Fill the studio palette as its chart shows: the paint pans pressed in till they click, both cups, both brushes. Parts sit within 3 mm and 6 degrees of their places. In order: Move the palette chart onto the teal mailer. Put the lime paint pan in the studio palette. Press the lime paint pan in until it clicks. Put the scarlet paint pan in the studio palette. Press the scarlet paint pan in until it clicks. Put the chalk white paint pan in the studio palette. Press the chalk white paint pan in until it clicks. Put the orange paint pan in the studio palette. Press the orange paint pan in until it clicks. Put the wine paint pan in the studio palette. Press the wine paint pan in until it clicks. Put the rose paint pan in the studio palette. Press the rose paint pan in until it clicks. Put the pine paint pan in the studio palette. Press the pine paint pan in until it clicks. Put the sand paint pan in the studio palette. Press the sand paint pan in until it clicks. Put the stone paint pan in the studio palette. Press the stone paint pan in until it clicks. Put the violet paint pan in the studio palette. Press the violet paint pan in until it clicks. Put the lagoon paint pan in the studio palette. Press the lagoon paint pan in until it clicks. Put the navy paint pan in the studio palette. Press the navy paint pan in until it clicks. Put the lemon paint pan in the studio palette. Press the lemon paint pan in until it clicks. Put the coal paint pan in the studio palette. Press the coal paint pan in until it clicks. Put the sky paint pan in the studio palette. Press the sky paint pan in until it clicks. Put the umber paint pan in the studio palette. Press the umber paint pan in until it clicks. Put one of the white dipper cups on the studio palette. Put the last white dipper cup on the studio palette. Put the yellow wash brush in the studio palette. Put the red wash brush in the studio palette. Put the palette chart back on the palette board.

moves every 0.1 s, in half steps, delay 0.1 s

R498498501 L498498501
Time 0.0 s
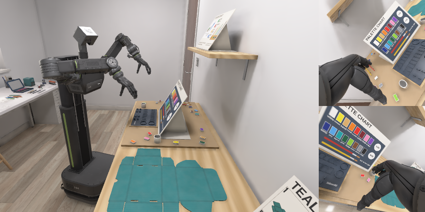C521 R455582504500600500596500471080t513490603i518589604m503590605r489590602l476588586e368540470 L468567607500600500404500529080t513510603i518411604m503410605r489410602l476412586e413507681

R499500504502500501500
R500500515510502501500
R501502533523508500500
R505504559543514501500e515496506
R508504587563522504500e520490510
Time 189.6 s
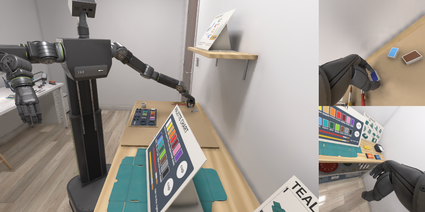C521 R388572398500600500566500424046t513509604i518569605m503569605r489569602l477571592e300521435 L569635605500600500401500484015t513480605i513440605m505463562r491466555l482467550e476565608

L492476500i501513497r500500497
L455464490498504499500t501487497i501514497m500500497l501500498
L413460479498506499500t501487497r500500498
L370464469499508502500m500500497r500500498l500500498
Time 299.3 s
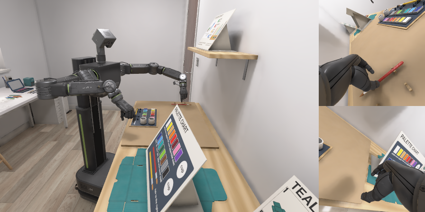C521 R459607472500600500594500466035t512507605i513571605m505536562r492533555l482533550e363563461 L550626616500600500501500600013t512479605i512443606m505464562r492466555l482467550e486567665

hold
hold
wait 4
L494522498t501494500i501507500
L492544498500502500500
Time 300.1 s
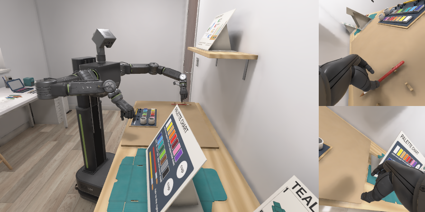C521 R459607472500600500594500466035t512507605i513571605m505536562r492533555l482533550e363563461 L551626616500600500500500600012t512478605i512443606m505464562r492466555l482467550e486567665

L492552498t500494500i501508500
L494540498t500495500i501507500
L496522501t500495500i501507500
L498510501t500495500i501507499
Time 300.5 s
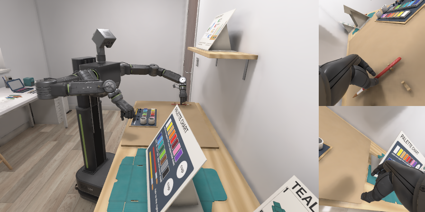C521 R459607472500600500594500466035t512507605i513571605m505537562r492533555l482533550e363563461 L550634615500600500501500600001t513471605i514452606m505464562r492466555l482467550e486570664

Lt500498499i500505499
Lt500495498i500507498m500500499r500500498l500500498
Lm501500498
L498500501i501505498m501500497r500500497l500500498
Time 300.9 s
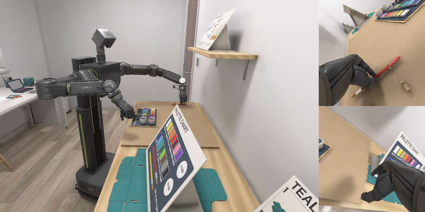C521 R459607472500600500594500466035t512507605i513571605m505536562r492533555l482533550e363563461 L550634615500600500501500600000t513471605i514454606m505464561r492466554l482467549e486571663

Ll500500498
hold
Lm500499498r500499498
hold
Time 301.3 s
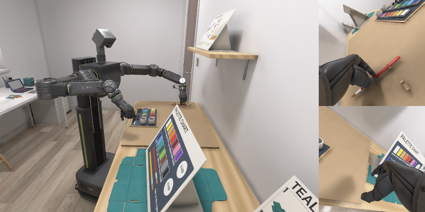C521 R459607472500600500594500466035t512507605i513571605m505536562r492533555l482533550e363563461 L550634615500600500501500600000t513471605i514454606m506463558r492466551l482467547e486571664

hold
L498482501
L493464496500504500500
L464452478500528500500e499472504
L429452454500554500500e499470502
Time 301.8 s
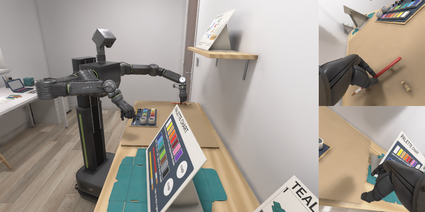C521 R459607472500600500594500466035t512507605i513571605m505536562r492533555l482533550e363563461 L549632615500600500502500600000t512471605i514454606m506463557r492465551l482467547e486570664

L393460430500572500500e499474502
L366470412500580500500e500478500
L350480402499580502500e502480492
L345484400499578502500e507484483
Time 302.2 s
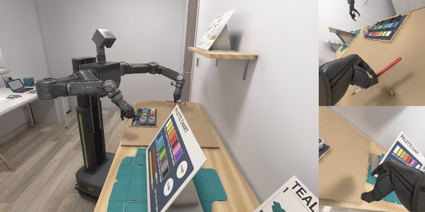C521 R459607472500600500594500466035t512507605i513571605m505536562r492533555l482533550e363563461 L534626604501600500538499593000t512471605i514454606m506463557r492465551l482467547e486566665

L341490397499576502500e513488468
L341492397499576502500e516492457
L341496397499574502500e520490441
L341498397499574502500e523492423
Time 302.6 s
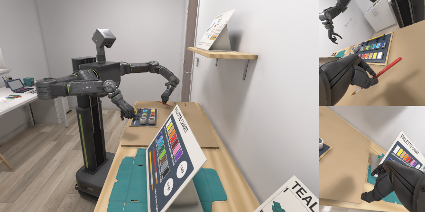C521 R459607472500600500594500466035t512507605i513571605m505536562r492533555l482533550e363563461 L510624588501600500572499570000t512471605i514454606m506463557r492465551l482467547e487563662

L341500397499574502500e525498407
L341502399499576502500e523502390
L346504403499576504500e519506375
L355508409499574504500e512508371
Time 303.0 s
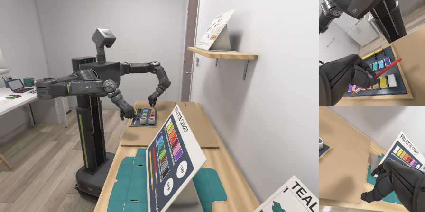C521 R459607472500600500594500466035t512507605i513571605m505537562r492533555l482533550e363562461 L486624572501600501593499536000t512471605i514454606m506463557r492465551l482467547e491562649

L376512421499564502500e504512377
L401514438498550501500e498514398
L434516462498530501500e496510431
L463514482t502495498l500499499e497510464
